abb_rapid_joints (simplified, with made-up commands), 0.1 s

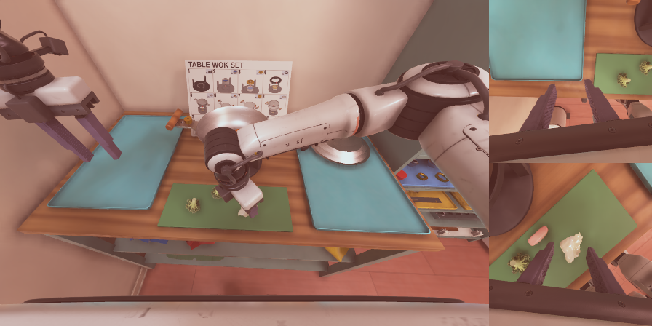R joints 94 6 -104 106 -94 85 -28, 363 -3 48, 11 -14 -98, -79 -61 0, 61. L joints 112 67 -95 108 -78 102 -131, 412 342 212, 0 0 -100, 13 -99 0, 54. Torso joints 381. Base. Head 0 50. Camera 147 0 496, 64 0 -77, 0 -100 0
T_ROB_R: MoveAbsJ [94.3,6.5,-103.8,105.8,-94.3,85.1,-28.0], v10, fine, tool0;
T_ROB_R: g_MoveTo 61.3;
T_ROB_L: MoveAbsJ [111.6,67.4,-94.8,107.7,-77.6,101.7,-131.2], v10, fine, tool0;
T_ROB_L: g_MoveTo 53.8;
Set_torso [381.0];
Set_base [0.0,0.0,0.0];
Set_head [0.0,50.0];

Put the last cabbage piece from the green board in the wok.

T_ROB_R: MoveAbsJ [92.5,6.6,-105.6,105.2,-96.6,83.5,-28.1], v150, fine, tool0;
